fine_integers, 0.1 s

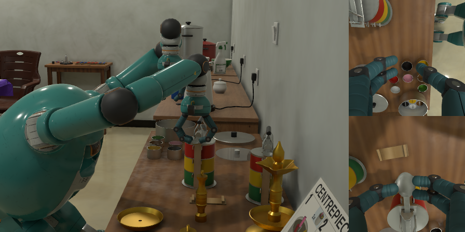R 536 -120 174, 0 -1 -100, -100 -3 0, 20, tips 0 -21 130, 12 16 131, -12 15 131. L 406 108 270, 0 0 -100, -100 -2 0, 30, tips 0 24 146, 12 -23 147, -12 -23 147. Base. Camera 748 -1404 557, -21 95 -23, 98 21 1
53552,-12037,17359,22548,-21824,68,1969,0,-2122,12981,1152,1580,13072,-1151,1534,13080,40560,10848,27021,22392,-22033,60,2991,0,2392,14558,1151,-2312,14688,-1152,-2306,14660,0,0,0

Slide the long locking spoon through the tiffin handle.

53563,-11527,17373,22555,-21836,57,468,0,-1616,12692,1152,1274,12962,-1152,1137,12878,40546,10847,27031,22391,-22037,63,2977,0,2373,14565,1152,-2337,14692,-1151,-2294,14663,-19,6,0
